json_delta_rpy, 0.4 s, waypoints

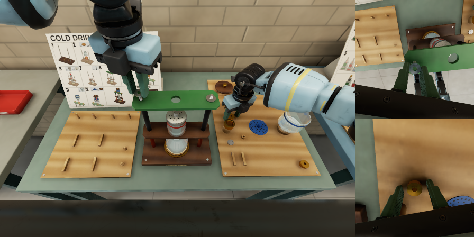R 580 -229 15, 0 1 -100, 34 -94 -1, 46. L 441 89 310, 1 0 -100, -33 -94 0, 21. Base. Head 0 55. Camera 178 0 570, 57 0 -82, 0 -100 0

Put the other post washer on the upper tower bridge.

{"right": {"position": {"x": 0.0, "y": 0.1, "z": -0.1}}, "left": {"position": {"x": -0.1, "y": 0.8, "z": -10.6}, "grip": 0.14}, "base": {"forward": 0.2, "left": -0.1, "turn_left": 0.0}}
